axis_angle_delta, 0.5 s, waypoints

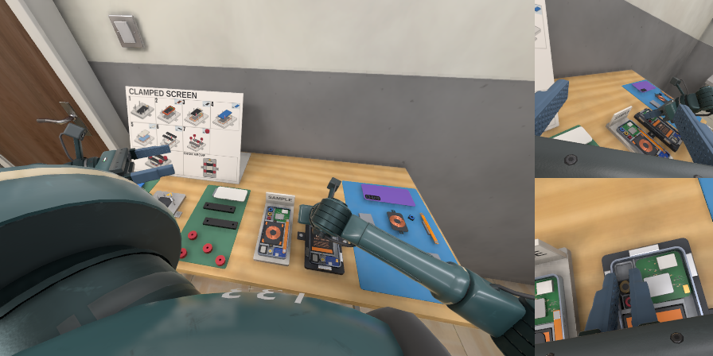R 459 109 35, 54 24 -81, 40 -92 0, 13. L 258 431 250, 87 -49 -7, -48 -86 17, 110. Base. Camera 98 46 513, 61 40 -68, 55 -84 0

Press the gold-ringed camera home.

right position: 0.1 -0.1 0.3; rotation: -0.42 0.91 0.06 3.5; gripper: 2.8
left position: 0.0 0.0 0.0; rotation: 0.99 -0.04 0.16 0.1
base: 0.0 0.0 0.0
